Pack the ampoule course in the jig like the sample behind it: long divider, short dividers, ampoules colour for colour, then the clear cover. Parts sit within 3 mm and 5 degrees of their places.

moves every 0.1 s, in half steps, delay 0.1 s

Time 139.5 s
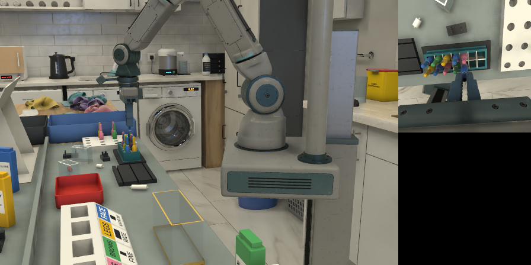C512 R440568594500600499472501596007e501453563

R498504501
R500504500
R500506500
R500508500
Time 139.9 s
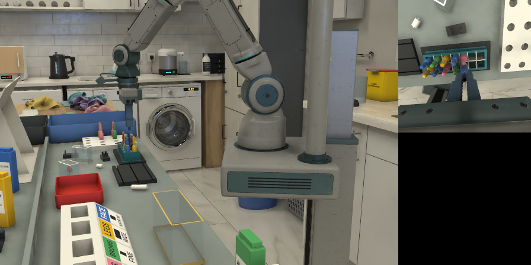C512 R440569594500600499472501596007e500453563

R500510500
R500512500
R500512500
R500512500
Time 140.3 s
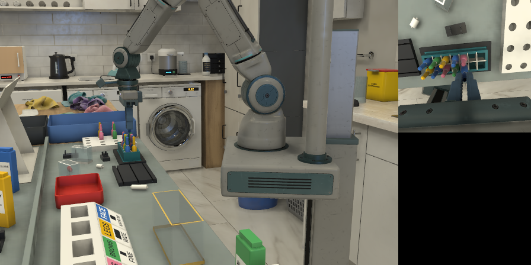C512 R440571594500600499472501596007e499454563

R500510500
R500510500
R500512500
R500512500
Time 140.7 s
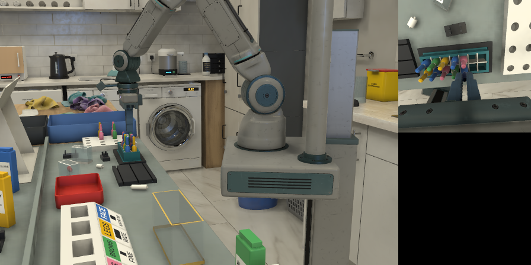C512 R440573594500600499472501596007e497455563

R500510500
R500508500
R500506500
R500504500
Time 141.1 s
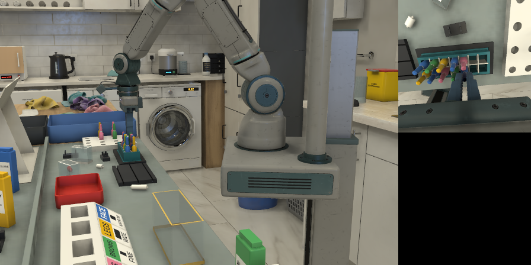C512 R440576594500600499472501596007e496456564

hold
hold
R500502500500500500504
hold
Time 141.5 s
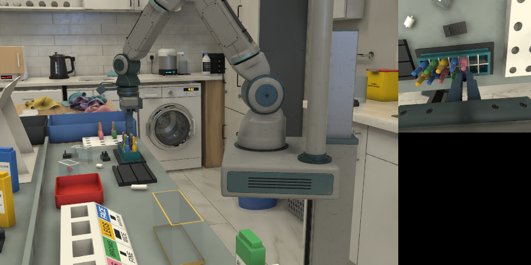C512 R440576594500600499472501596012e495456564

hold
hold
R502488499
R501466502
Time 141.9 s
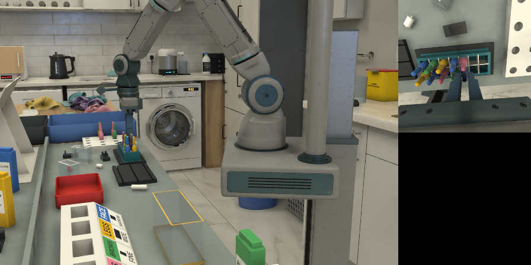C512 R440576594500600499472501596011e496455564

R496446507
R485434521
R467444542500500500510
R445470568
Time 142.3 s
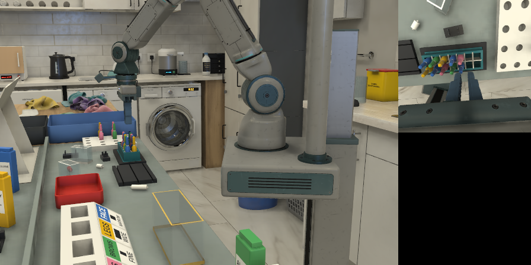C512 R438565597500600499472501596014e500453564

R428494589
R418502600
R417500604
R417500604502500499500
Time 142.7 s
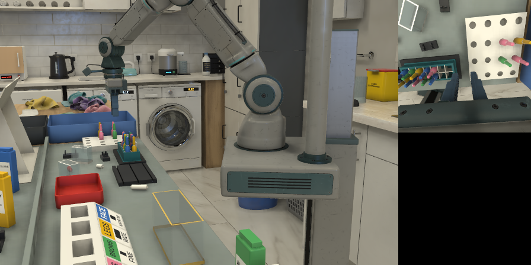C512 R421563618500600499471501596021e485464574

R423512594
R435532577e440578549
R456544553
R476544529
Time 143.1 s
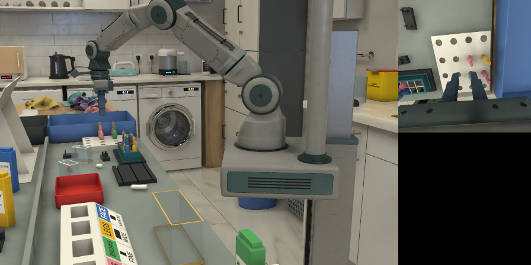C512 R408567634501600499471501596021e475476583

R490532511
hold
hold
hold
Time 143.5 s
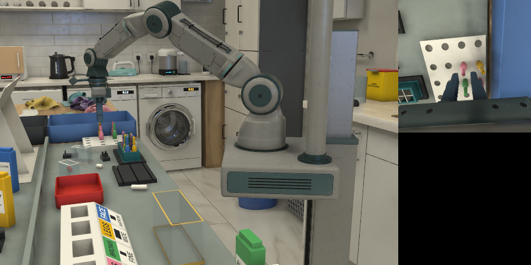C512 R406573636500600500471501596021e471482586

hold
R501504498
R501508498
R501514498
R501520498
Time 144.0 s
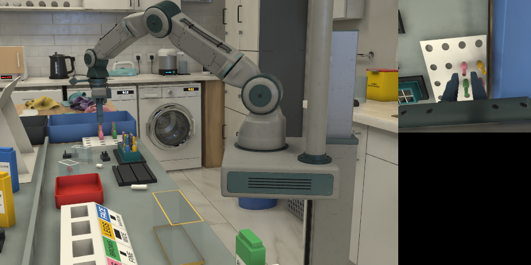C512 R406574635500600500471500596021e471482586

R501522498
R500520500
R500514500
R500508500498500501485
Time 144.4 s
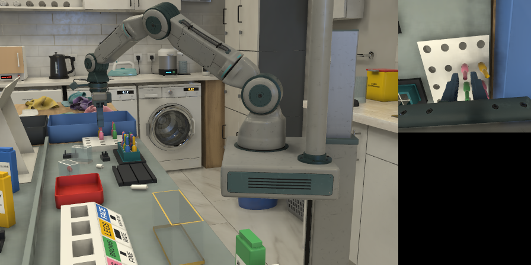C512 R406578635500600500471500596021e470483586

hold
R500500500500500500500
hold
R500496500
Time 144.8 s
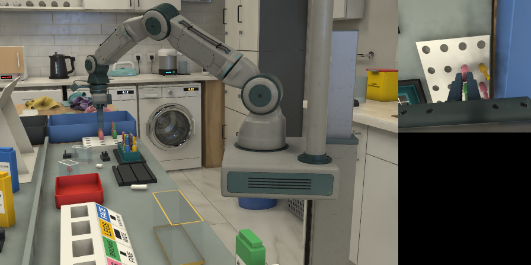C512 R406579635500600499471501596007e470484586

R500480500500500500497
R502458499500500500505
R505434495
R512424484
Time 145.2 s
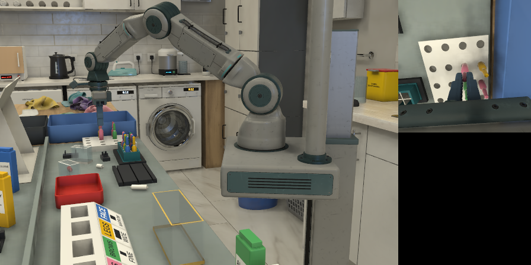C512 R406573635500600499471501596007e472480586

R527444462
R546474437
R560494414
R571498401e557434434
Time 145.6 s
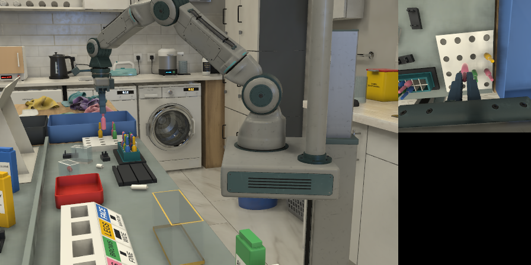C512 R413563625500600499471501596007e481468577

R577500397
R573502398
R561506416
R547512436
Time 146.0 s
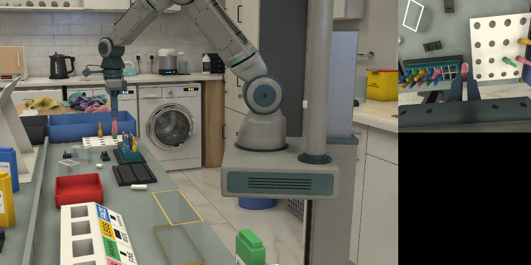C512 R427563607500600500472500596007e491459567

R527522462
R512528482
R503520495
R500508500
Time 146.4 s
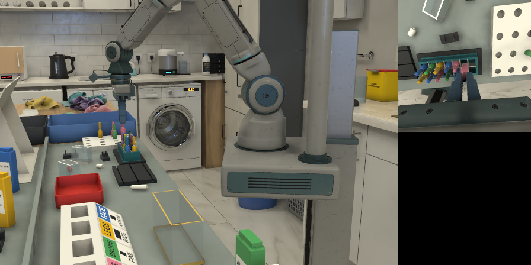C512 R434567597501600500471500596007e496456564

hold
hold
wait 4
R498502499
R497504497
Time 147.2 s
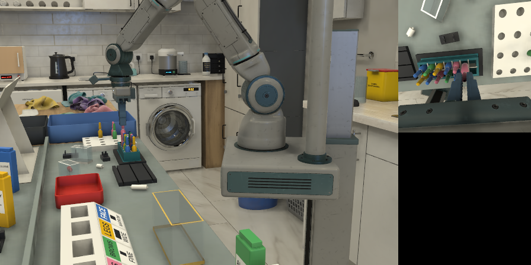C512 R434568597501600500472501596007e495456564

hold
R500504500
R502506499
R500508500
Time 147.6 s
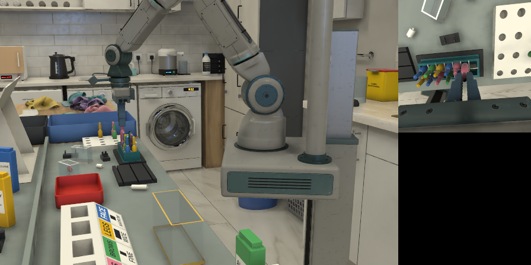C512 R434569597501600500472501596007e495456564

R500510500
R500512500
R500512500
R500512500
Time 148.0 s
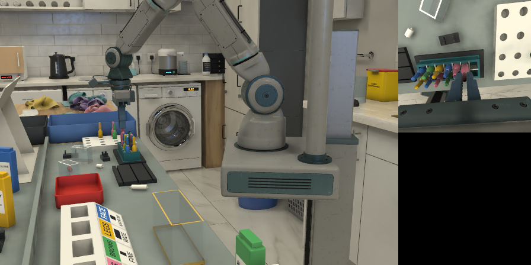C512 R434571597501600500472501596007e493457564

R500512500
R500512500
R500510500
R500510500
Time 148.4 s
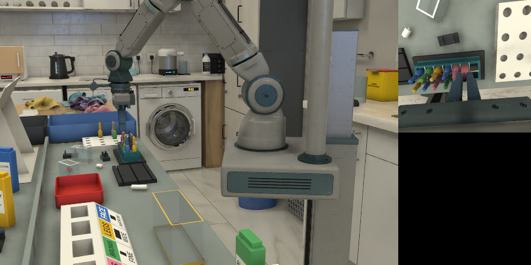C512 R434574597501600500472501596007e492458564

R500510500
R500508500
R500506500
R500504500
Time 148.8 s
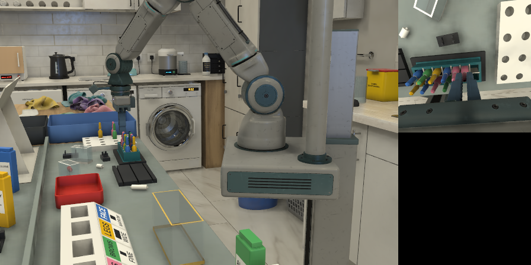C512 R434576597501600500472501596007e491459565

hold
hold
hold
R500500500500500500510
R500500500500500500504
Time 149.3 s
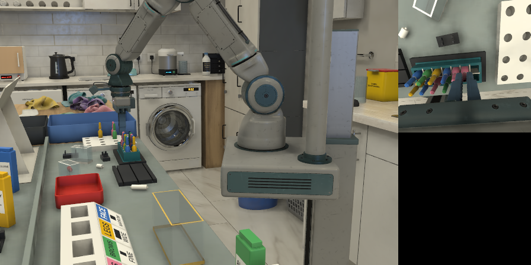C512 R434576597501600500472501596007e491459565

hold
hold
R500490500
R500472500
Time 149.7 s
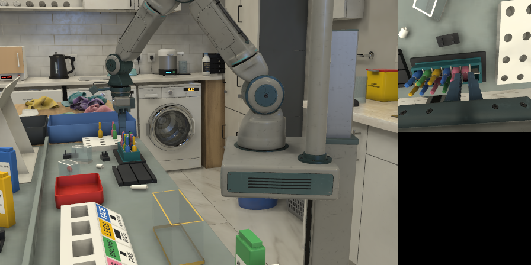C512 R434576597501600500472501596011e491459565

R499460504
R496460509
R486472524500500500510
R470486545
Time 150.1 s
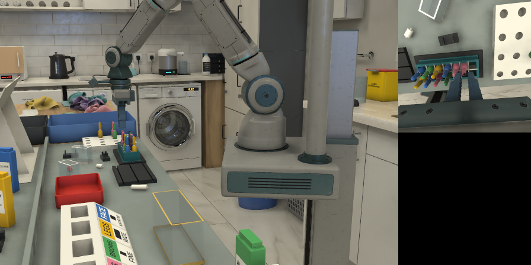C512 R433569598501600500472501596011e494457565

R456498571
R443502591e444544539
R436500603e438554547
R434500606
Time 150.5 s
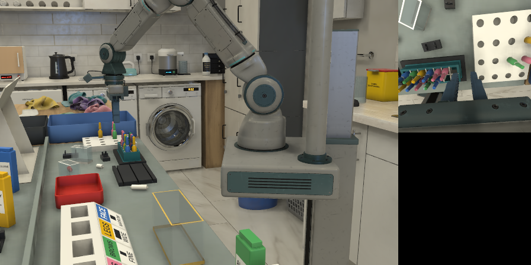C512 R423568614501600499472501596021e484465573

R434500606
R436500603
R441502592
R453508574
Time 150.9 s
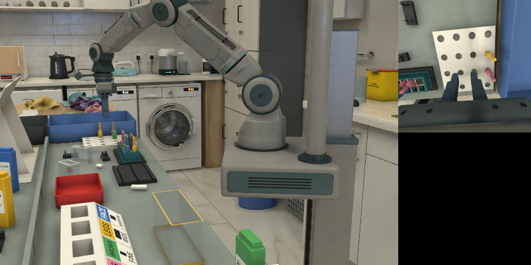C512 R411568633501600499472501596021e475476584

R469516549
R484524525
R494520508
R498510501
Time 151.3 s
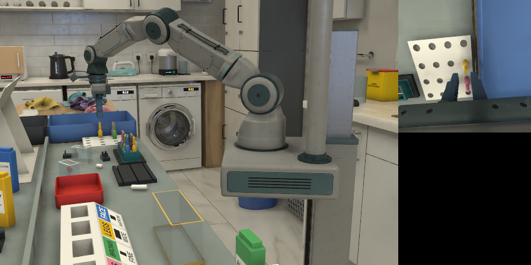C512 R403572645500600499471501596021e469488593

hold
hold
hold
R500500500
R500508500
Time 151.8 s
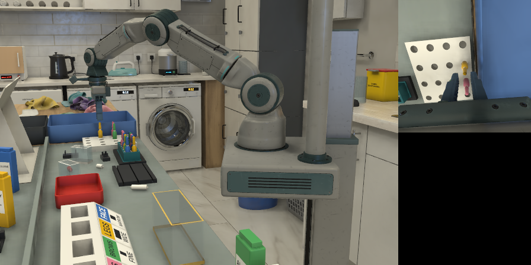C512 R403572645500600499471501596021e470488593

R500520500
R500526500
R500524500
R500518500
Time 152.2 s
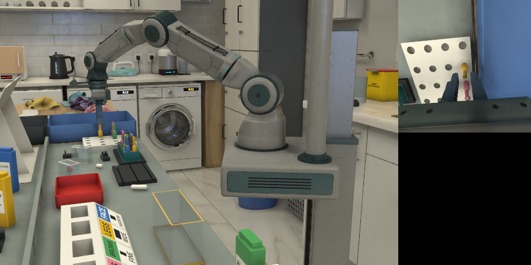C512 R403577645500600499471501596021e469490593

R500510500
R500504500500500500485
R500502500
hold
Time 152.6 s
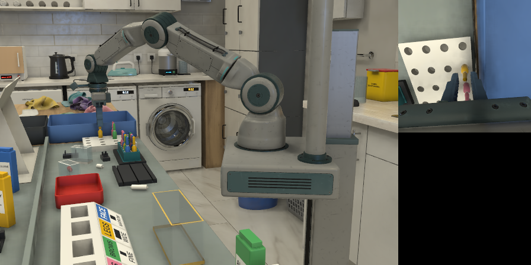C512 R403578645500600499471501596009e468490593

hold
R500490500
R500472500500500500497
R505444497500500500505
R514416490
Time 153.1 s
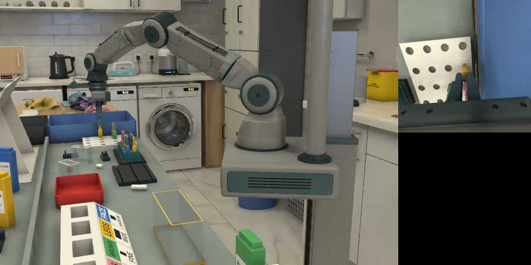C512 R403576645500600499471501596007e469489593

R530404474
R554414453e547418449
R572442434
R581472421
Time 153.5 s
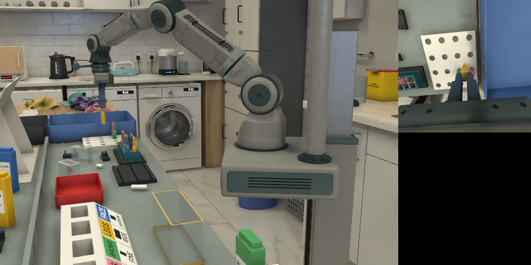C512 R411557638500600499471501596007e480471583

R583494412
R581500407
R573504400
R564512397
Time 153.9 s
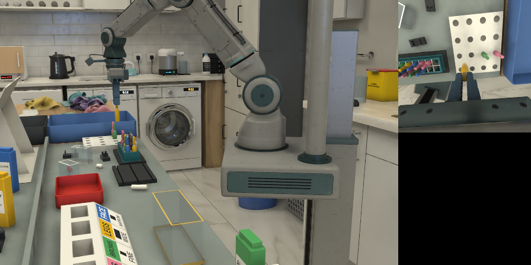C512 R428555619500600500472500596007e495457571

R550532404
R534554423
R519560447
R508550473
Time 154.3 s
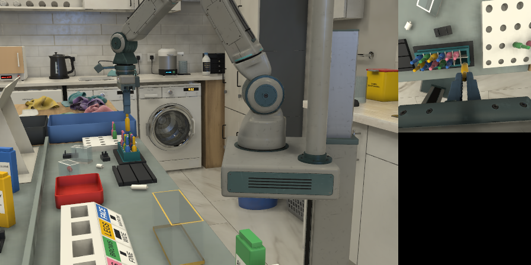C512 R438561602500600500472500596007e501453566

R504528491
R502512499
hold
hold
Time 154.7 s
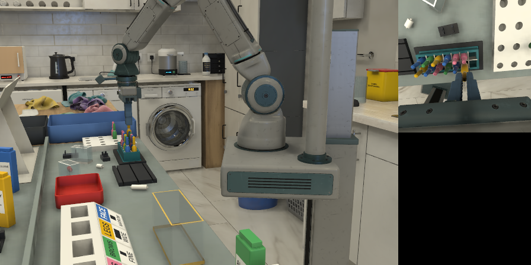C512 R439568599501600499472501596007e499454565

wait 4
R498502501
R498504501
R498506499
R499506498
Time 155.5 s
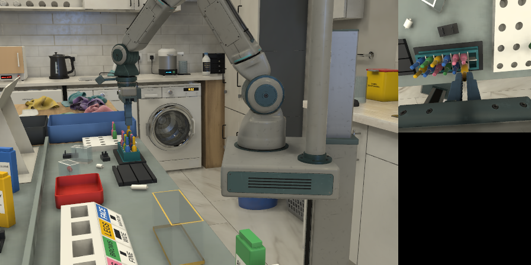C512 R439569599501600499472501596007e498454565

R502508499
R500510500
R500512500
R500512500
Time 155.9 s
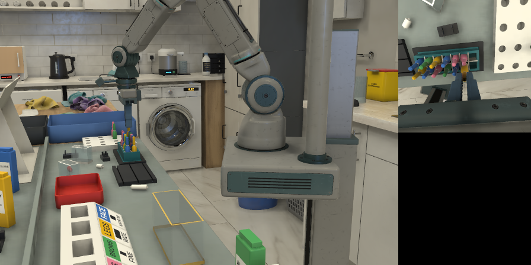C512 R439571599501600499472501596007e497455566

R500512500
R500512500
R500512500
R502510499
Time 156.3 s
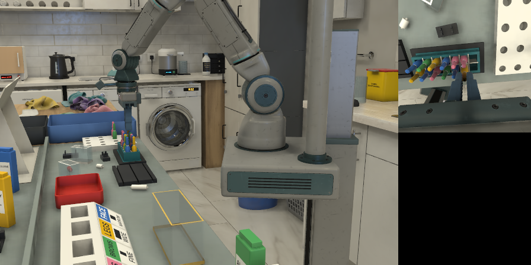C512 R439573599501600499472501596007e495456566

R500510500
R500510500
R500508500
R500506500
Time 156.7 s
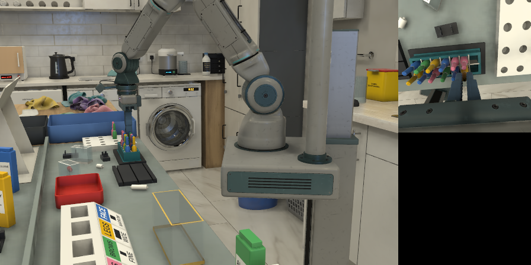C512 R439576599501600499472501596007e494457566

R500504500
hold
hold
R500502500500500500510
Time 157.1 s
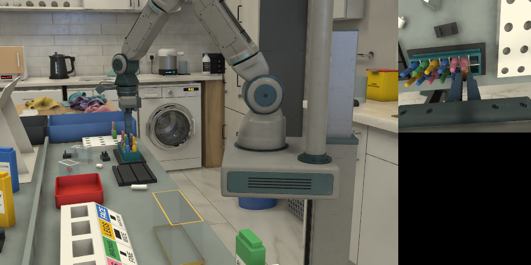C512 R439576599501600499472501596007e494457566

R500502500500500500505
hold
hold
R500488500
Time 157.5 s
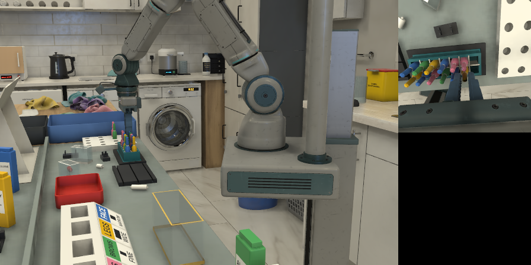C512 R439576599501600499472501596012e494457566

R501470502
R499456504e522486490
R496452509
R486464526500500500510
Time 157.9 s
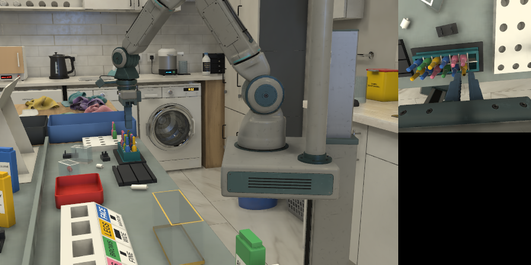C512 R438569599501600499472501596012e498455565

R474482552
R460498578
R449502598
R444500612
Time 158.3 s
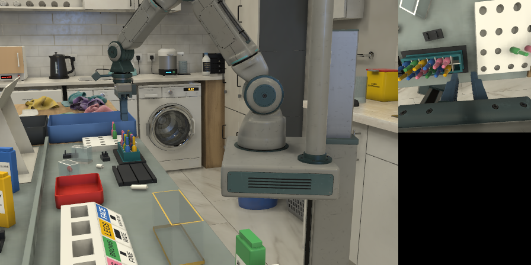C512 R432566611501600499472501596022e494457569

R445500613
R449506600
R458514579
R472522553
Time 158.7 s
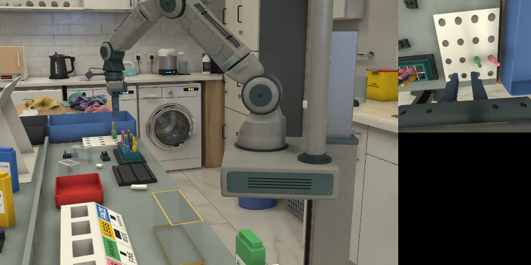C512 R420568635501600499471501596022e480471584

R487528528
R494526510
hold
hold
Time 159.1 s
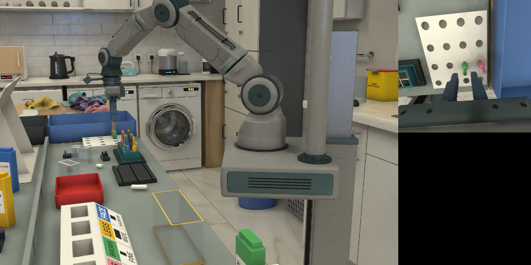C512 R418572639500600499472501596022e478475587

hold
hold
R500514500
R502524499
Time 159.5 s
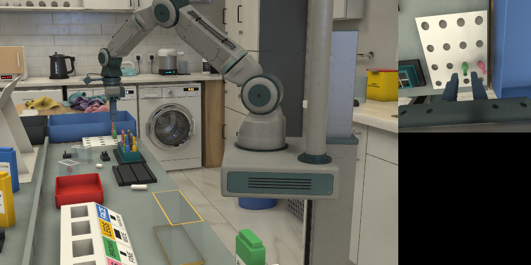C512 R418573639500600499472501596022e477475587

R502528501
R501520502
R500514500e491508496
R500508500
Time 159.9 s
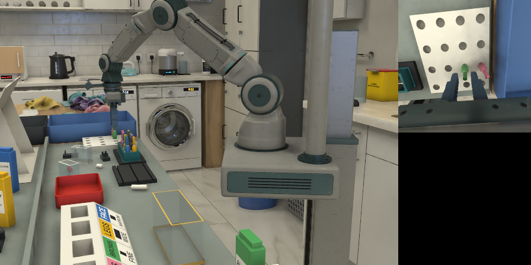C512 R418578639500600499472501596022e476477588

R499504498
hold
R500500500500500500484
hold
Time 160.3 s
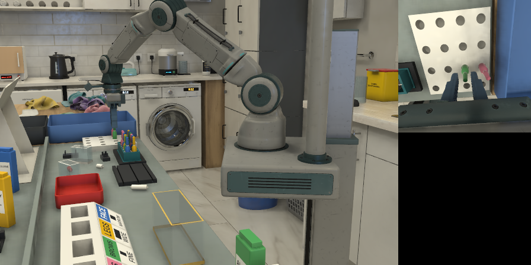C512 R418579639500600499472501596018e475477587

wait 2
R500496500
R500482500
R500464500
R503442497
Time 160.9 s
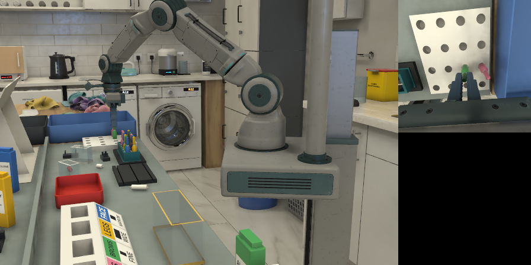C512 R418577639500600499471501596007e476477587

R505430488
R514446467
R522474443
R530492418
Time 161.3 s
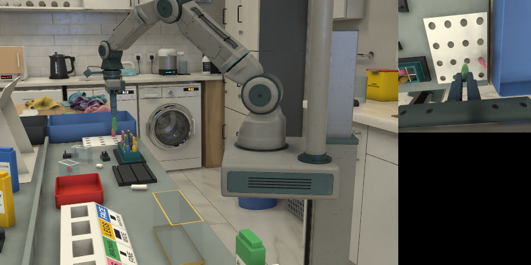C512 R420565634500600499471501596007e482468582

R536498402
R541500394
R539502397
R532504415
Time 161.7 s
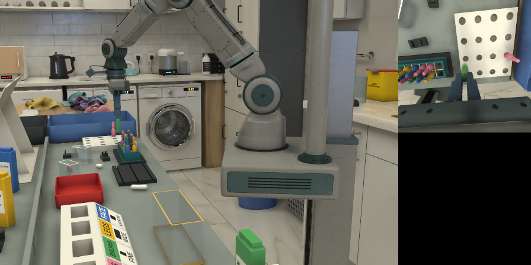C512 R428564614500600500472500596007e492459570

R523508438
R514516465e506496482
R506522484e493504489
R501516496
